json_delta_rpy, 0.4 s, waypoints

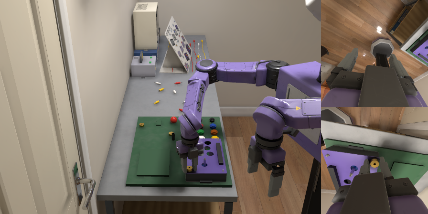R 496 -143 75, 0 0 -100, 100 -2 0, 32. L 439 242 307, 0 0 -100, 0 -100 0, 94. Base. Camera 939 897 982, -27 -83 -49, -95 32 -2

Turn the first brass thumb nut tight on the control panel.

{"right": {"position": {"x": 0.0, "y": 0.1, "z": 0.1}, "rotation": {"roll": -0.1, "pitch": -0.4, "yaw": 64.2}}, "left": {"position": {"x": 0.0, "y": -0.2, "z": 0.2}}, "base": {"forward": -0.2, "left": 0.0, "turn_left": 0.0}}
